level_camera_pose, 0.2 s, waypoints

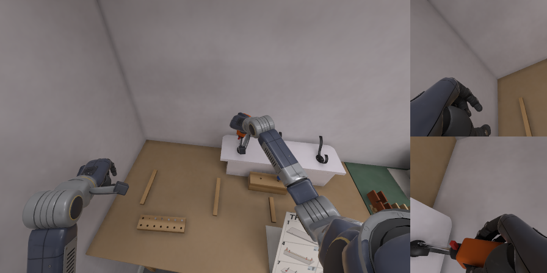R 175 564 603, 40 76 51, -79 1 61, 36, tips 13 20 124, 21 70 125, 5 71 125, -13 69 121, -28 67 109. L -293 493 294, -5 97 25, 20 26 -95, 13, tips 15 -27 124, 15 -67 126, 6 -43 74, -10 -41 66, -22 -39 60. Base. Camera 1709, 0 71 70, 100 0 0
R544641401540576551421501561036t500500500i500500500m500500500r500500500l500500500 L427623324495597525520526405013t500500500i500500500m500500500r500500500l500500500 B500500500

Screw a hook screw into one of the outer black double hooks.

R544646400540577550421502561021t506541485i500481494m500489496r501496499l501500500 L427623324494597526520526405014 B501500500
